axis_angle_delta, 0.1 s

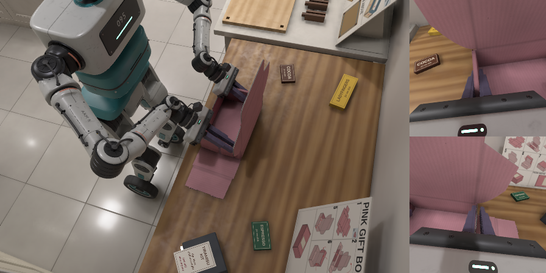R 540 -128 89, 82 0 -58, 0 -100 0, 12. L 534 117 23, 77 0 -64, 0 -100 0, 9. Base. Camera 759 -615 1133, -27 41 -87, 92 38 -10

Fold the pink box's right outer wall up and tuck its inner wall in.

right position: -0.4 -2.9 2.0; rotation: 0.69 0.72 0.02 8.6
left position: 0.1 0.2 -0.5; rotation: 0.12 -0.99 -0.07 1.6; gripper: 0.0
base: 0.0 0.0 0.0
